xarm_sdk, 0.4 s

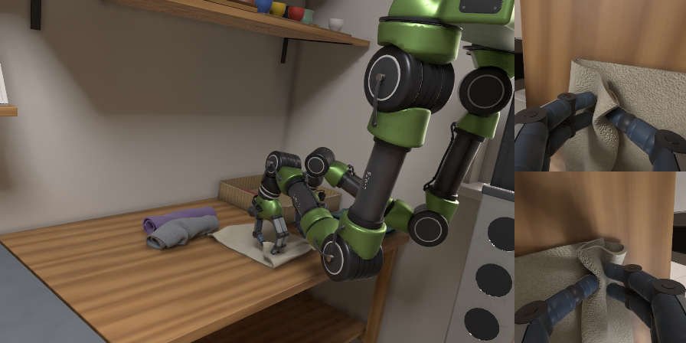R 431 -85 35, -32 -1 -95, -95 4 32, 7, tips 0 -11 144, 12 13 146, -12 13 146. L 438 86 34, -32 0 -95, 95 6 -32, 9, tips 0 13 144, 12 -13 146, -12 -13 146. Base. Camera -292 1039 533, 63 -74 -23, -73 -67 13
right.set_servo_cartesian([430.7, -84.5, 35.2, 161.2, -1.2, -92.3])
right.set_gripper_position(48)
right.move_thumb(0.0, -11.4, 143.8)
right.move_index(11.5, 12.6, 145.5)
right.move_middle(-11.5, 13.0, 145.5)
left.set_servo_cartesian([437.5, 85.5, 33.6, -161.4, -1.0, 93.1])
left.set_gripper_position(63)
left.move_thumb(0.0, 13.1, 143.7)
left.move_index(11.5, -13.4, 145.6)
left.move_middle(-11.5, -13.3, 145.8)
base.move(0.0, 0.0, 0.0)

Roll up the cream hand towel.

right.set_servo_cartesian([436.6, -84.7, 34.7, 163.4, -1.1, -92.3])
right.set_gripper_position(181)
right.move_thumb(0.0, -23.3, 145.8)
right.move_index(11.5, 21.4, 146.9)
right.move_middle(-11.5, 21.4, 146.6)
left.set_servo_cartesian([443.4, 85.1, 33.3, -163.4, -1.0, 93.2])
left.set_gripper_position(202)
left.move_thumb(0.0, 23.9, 145.7)
left.move_index(11.5, -22.2, 146.8)
left.move_middle(-11.5, -22.7, 146.7)
base.move(0.0, -0.1, 0.0)
